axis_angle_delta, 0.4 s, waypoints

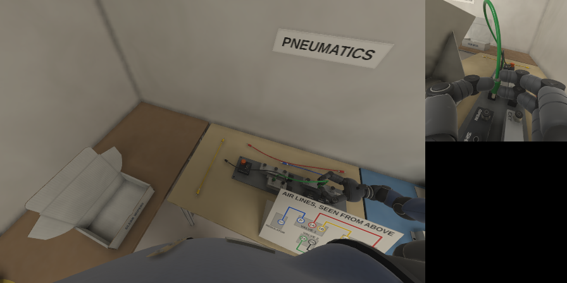R 450 -519 149, 17 98 -10, 98 -16 12, 5, tips 0 -14 157, 15 13 160, -15 13 159. Base. Camera 128 -10 923, 60 2 -80, 2 -100 -1

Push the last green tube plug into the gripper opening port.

position: -1.1 -0.4 -2.9; rotation: 0.71 -0.21 -0.67 2.6; gripper: 0.0; thumb: 0.0 1.3 -0.9; index: 0.0 -1.2 -0.7; middle: 0.0 -1.2 -0.6
base: 0.0 0.0 0.0
